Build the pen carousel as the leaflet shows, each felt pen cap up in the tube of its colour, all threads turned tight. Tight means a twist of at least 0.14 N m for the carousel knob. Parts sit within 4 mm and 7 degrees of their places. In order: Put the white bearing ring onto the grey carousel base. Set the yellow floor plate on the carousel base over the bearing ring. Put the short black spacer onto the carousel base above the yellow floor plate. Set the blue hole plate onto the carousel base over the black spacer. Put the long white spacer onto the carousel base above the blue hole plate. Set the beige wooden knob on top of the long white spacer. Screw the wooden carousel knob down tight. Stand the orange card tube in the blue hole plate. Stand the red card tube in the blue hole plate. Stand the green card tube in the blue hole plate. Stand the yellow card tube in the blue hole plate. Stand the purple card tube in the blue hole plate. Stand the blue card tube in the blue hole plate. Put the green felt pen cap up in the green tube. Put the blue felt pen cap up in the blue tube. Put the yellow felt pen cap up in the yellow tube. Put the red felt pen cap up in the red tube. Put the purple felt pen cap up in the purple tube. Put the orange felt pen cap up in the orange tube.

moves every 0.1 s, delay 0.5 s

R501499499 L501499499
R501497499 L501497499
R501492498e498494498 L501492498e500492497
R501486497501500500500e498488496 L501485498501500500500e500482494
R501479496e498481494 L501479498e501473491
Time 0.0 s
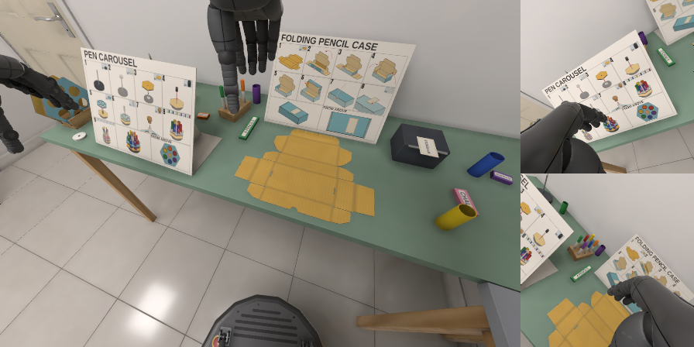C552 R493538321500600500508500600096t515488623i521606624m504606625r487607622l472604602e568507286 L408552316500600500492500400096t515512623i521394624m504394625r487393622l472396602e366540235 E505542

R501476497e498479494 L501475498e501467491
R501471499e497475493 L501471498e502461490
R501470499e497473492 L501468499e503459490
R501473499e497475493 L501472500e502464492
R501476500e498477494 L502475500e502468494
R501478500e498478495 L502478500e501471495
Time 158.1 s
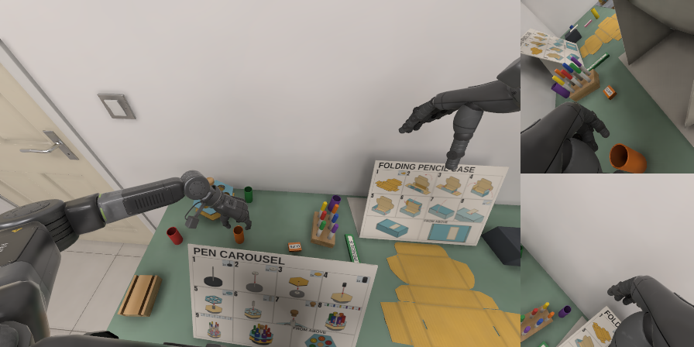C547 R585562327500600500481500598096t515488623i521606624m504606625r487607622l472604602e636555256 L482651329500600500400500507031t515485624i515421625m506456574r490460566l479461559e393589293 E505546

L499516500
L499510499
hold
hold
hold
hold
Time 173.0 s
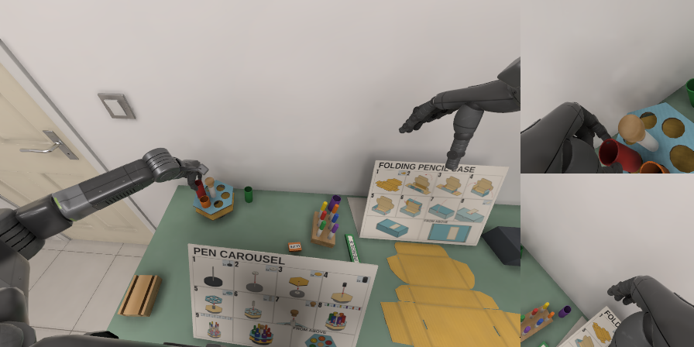C547 R585561327500600500481500598096t515488623i521606624m504606625r487607622l472604602e636555256 L442638365500600501492501400017t515475624i515432625m507455562r490458556l478458551e384585284 E505546

L500506499
L499505499
L499505499
L499505499
L500505499
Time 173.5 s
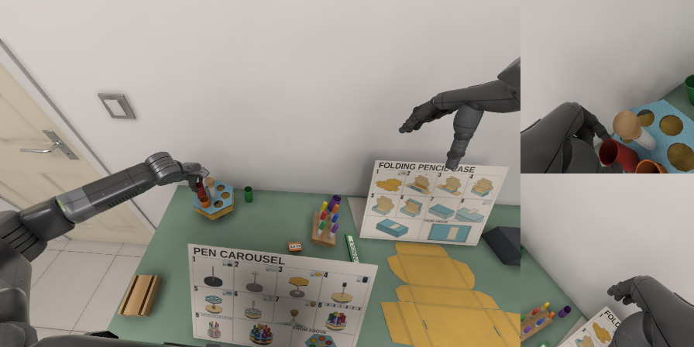C547 R585561327500600500481500598096t515488623i521606624m504606625r487607622l472604602e636555256 L442641365500600501492501400017t515475624i515432625m507455562r490458556l478458551e384586283 E505546

L500505499
L500506499
L500506500
L500506499
L500505499
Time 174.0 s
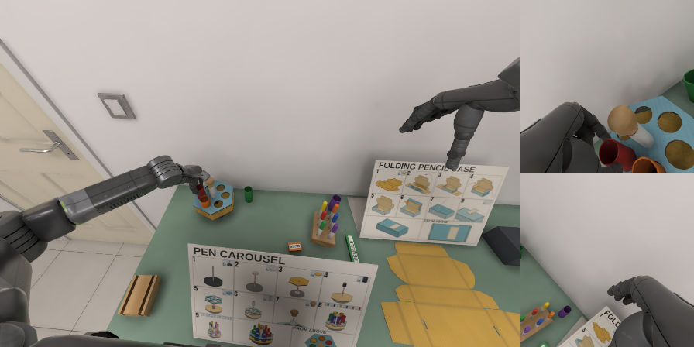C547 R585561327500600500481500598096t515488623i521606624m504606625r487607622l472604602e636555256 L442644365500600501492501400017t515475624i515432625m507455562r490458556l478458551e384586283 E505546

L500505499
hold
L499501499
hold
hold
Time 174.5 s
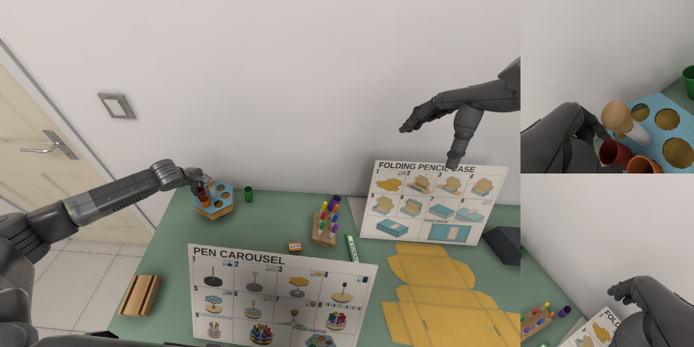C547 R585561327500600500481500598096t515488623i521606624m504606625r487607622l472604602e636555256 L442648365500600501492501400017t515475624i515432625m507455562r490458556l478458551e385588283 E505546

hold
hold
Ri499500500m500490500r500497501
Ri497500500m500466493r500476499l501488505
Ri495500500m501446471r501442481l505457504
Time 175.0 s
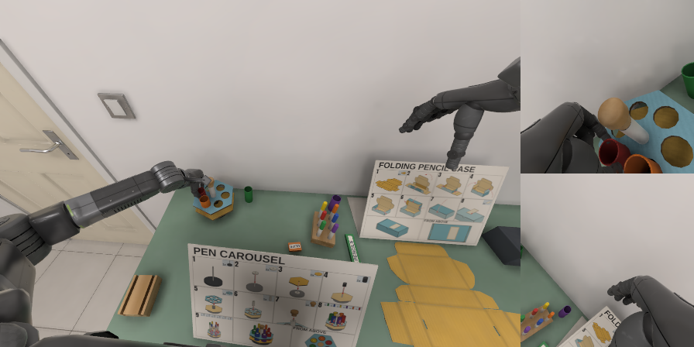C547 R585561327500600500481500598096t515488623i521606624m504606625r487607622l472604602e636555256 L442649365500600501492501400017t515475624i515432625m507455562r490458556l478458551e385588283 E505546

Ri495500500m502453457r502441455l507438480
Rm501475463r503465451l505452456
Rm501493481l502481460
Rm501498493l501499477
Rm500500495l501500495
Rr500501496l500501496
Rm500500498r500500498l500500498
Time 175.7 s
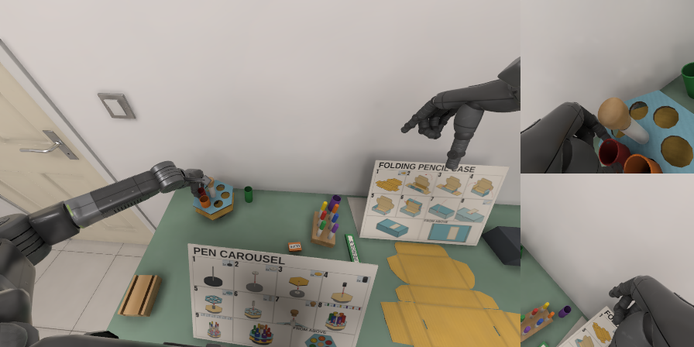C547 R585561327500600500481500598073t515488623i516605624m505547589r489542589l478546594e636555256 L442649365500600501492501400017t515475624i515432625m507455562r490458556l478458551e385588283 E505546

Rr500500498
Rr500500499l500500499
hold
hold
Rr500500499
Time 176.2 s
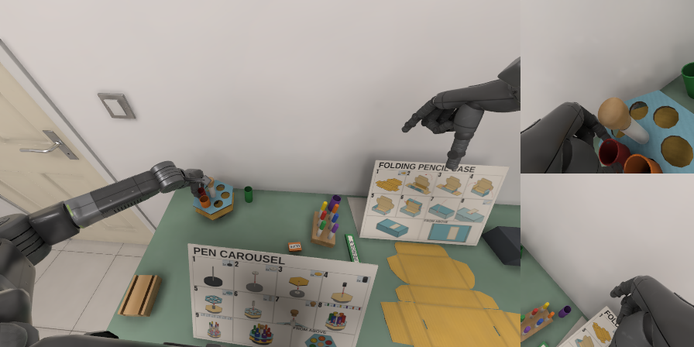C547 R585561327500600500481500598072t515488623i515605624m506544575r490540568l479539561e636555256 L442649365500600501492501400017t515475624i515432625m507455562r490458556l478458551e385588283 E505546

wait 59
Lt501491498i501510497r500499500
Lt500496499i500505499
Lt500501500i500499500r500501500
Lr500501500
Lt500501500i501498500
Lt500502500i500498500
Lt500504500i500496500
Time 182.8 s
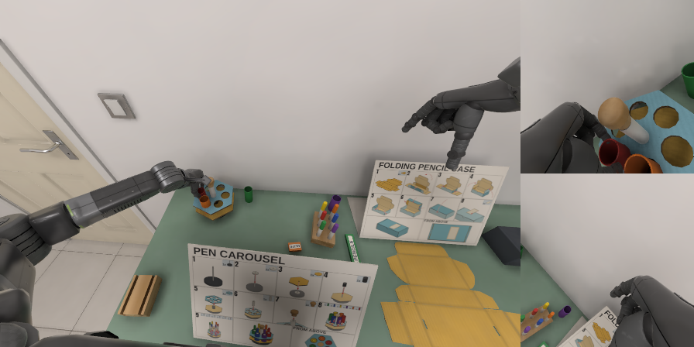C547 R585561327500600500481500598072t515488623i515605624m506544574r490540566l478539559e636555256 L442649365500600501492501400017t515476624i515432625m507455562r490457556l478458551e385588283 E505546

Lt500504500i500496500m500501505r500500503l501502502
Lm500502507r500501504l500501503
Lm500501508r500501507l501502505
Lm500500506l500501503
L500490500m500500505r500500504l501502503
L500477500l501501503
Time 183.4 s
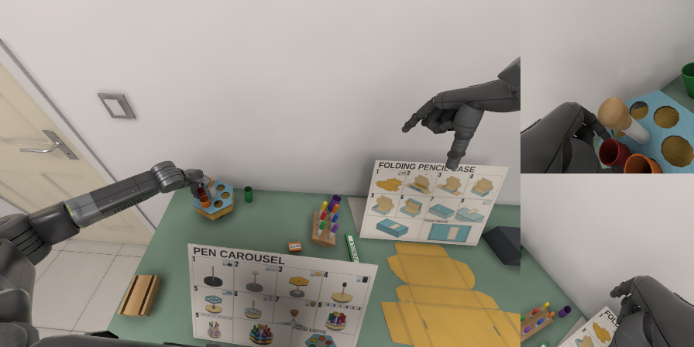C547 R585561327500600500481500598072t515488623i515605624m506544574r490540566l478539559e636555256 L442649365500600501492501400024t515479624i515427625m507455562r490458556l478458551e385588283 E505546

L500460500r500500502
L500450499l500500502
L500440499
L499435499e495475506
L500431499e497474508
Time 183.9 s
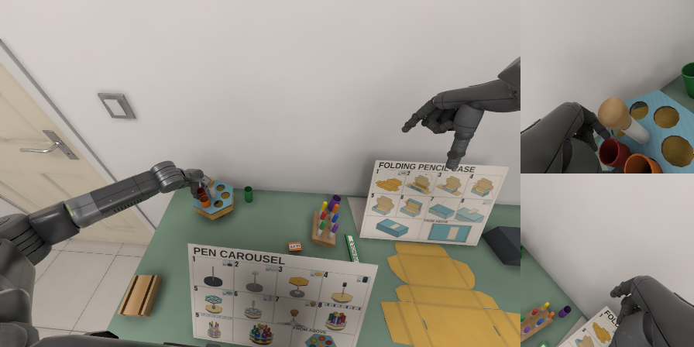C547 R585561327500600500481500598072t515488623i515605624m506544574r490540566l478539559e636555256 L442647365500600501492501400025t515481624i515425625m507457573r490460564l479461557e385587283 E505546

L499431499e499474509
L499431495500501500500
L497432489500503500500
L494436479499506500500
L490442468499508500500
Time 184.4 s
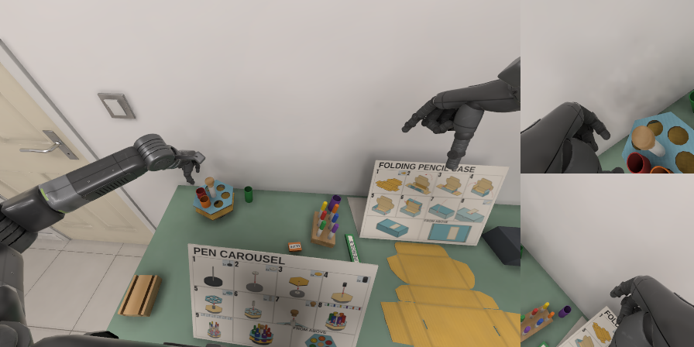C547 R585561327500600500481500598072t515488623i515605624m506544574r490540566l478539559e636555256 L442620365500600501492501400026t515481624i515425625m507457574r490460566l479461559e382576285 E505546

L486454456499511500500
L484467449499514500500
L485482452499513500500
L488491460499511500500
L493497475499507500500
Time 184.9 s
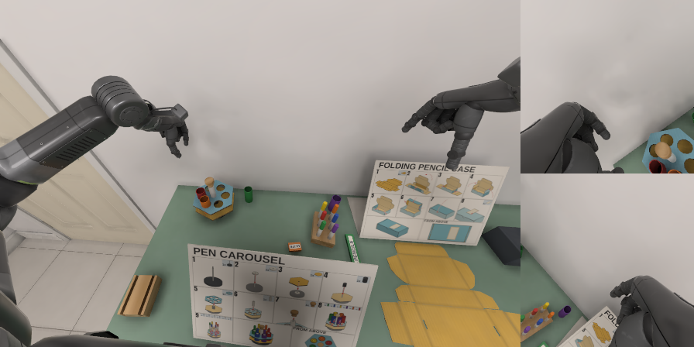C547 R585561327500600500481500598072t515488623i515605624m506544574r490540566l478539559e636555256 L440588360500600501487501401026t515481624i515425625m507457574r490460566l479461559e379565285 E505546

L497499489
hold
hold
hold
hold
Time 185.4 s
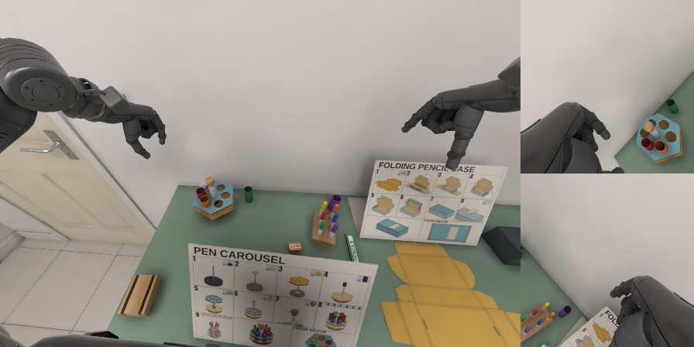C547 R585561327500600500481500598072t515488623i515605624m506544574r490540566l478539559e636555256 L434576339500600501468500405026t515481624i515425625m507457574r490460566l479461559e371560270 E505546

hold
hold
B500499503
B499495515
B499489532
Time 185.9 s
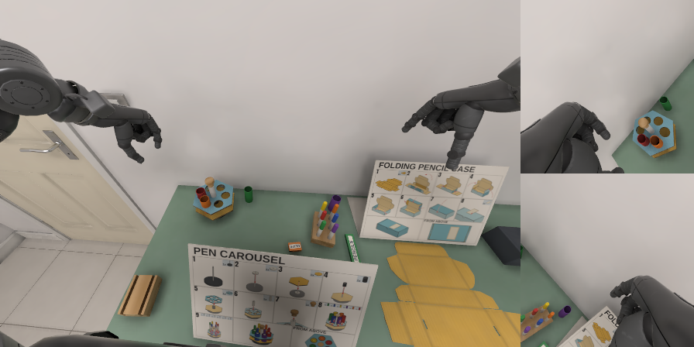C547 R585561327500600500481500598072t515488623i515605624m506544574r490540566l478539559e636555256 L434576337500600500467500406026t515481624i515425625m507457574r490460566l479461559e370560269 E505546

B498483549
B498478561
B498475569
B498475570
B498477567
B498481555
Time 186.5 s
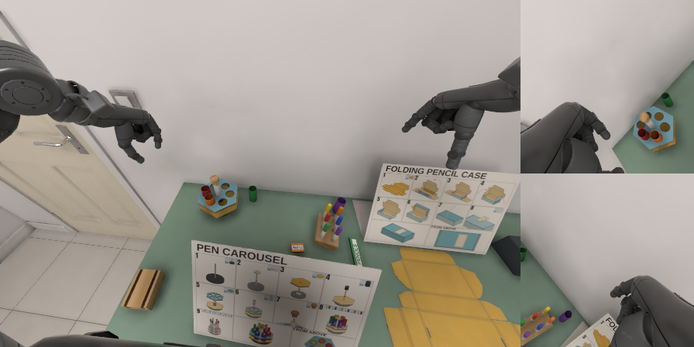C547 R585561327501600500481500598072t515488623i515605624m506544574r490540566l478539559e637555256 L434576337500600500467500406026t515481624i515425625m507457574r490460566l479461559e372560269 E505546

B499486541
B499492523
hold
hold
hold
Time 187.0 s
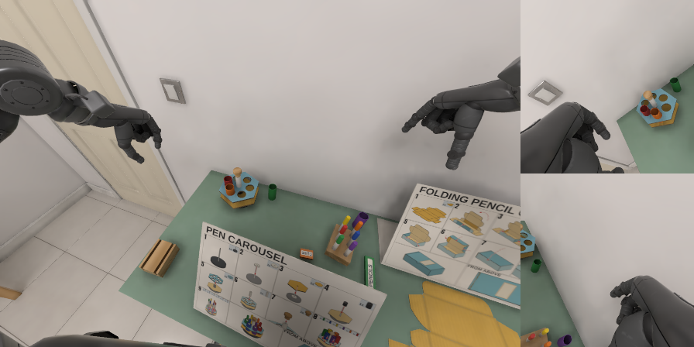C547 R584561327500600500481500598072t515488623i515605624m506544574r490540566l478539559e635555257 L434575338500600500467500406026t515481624i515425625m507457574r490460566l479461559e370560269 E505546

hold
hold
hold
hold
hold
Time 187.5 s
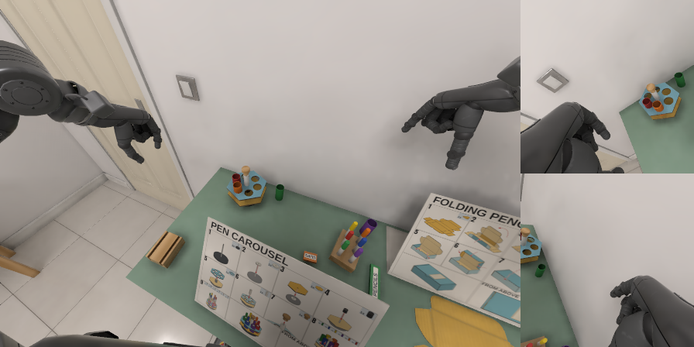C547 R585561327500600500481500598072t515488623i515605624m506544574r490540566l478539559e636555256 L434576338500600500467500406026t515481624i515425625m507457574r490460566l479461559e371560269 E505546

hold
hold
hold
hold
hold
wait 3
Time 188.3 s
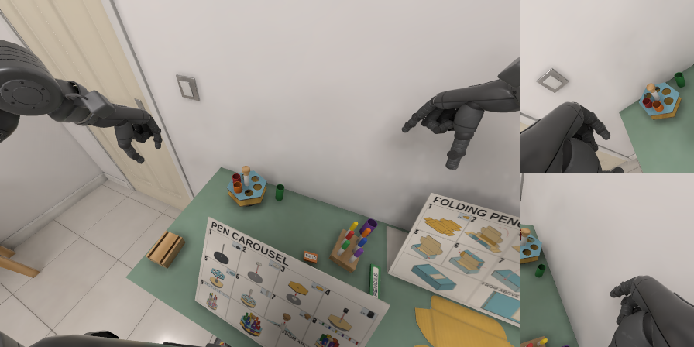C547 R585561327500600500481500598072t515488623i515605624m506544574r490540566l478539559e636555256 L434576338500600500467500406026t515481624i515425625m507457574r490460566l479461559e370560269 E505546

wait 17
R493508506t500505502i500489502
R484518512t500511502i500483502
R475530519500501500500t500511501i500485501
R471536524t500512500i500489500
R467541528500501500500t500509500i500489500
R465542529500502500500t500511500i500496500
R464543529t500511500i500496500
R464543528t500503500i501495500m500500499
R464544528501501500500t501514498i502481497m500500497r500501498l501501498
R464544529501502500500t500501500i500499500m500500501r500501500l501500500e476519529
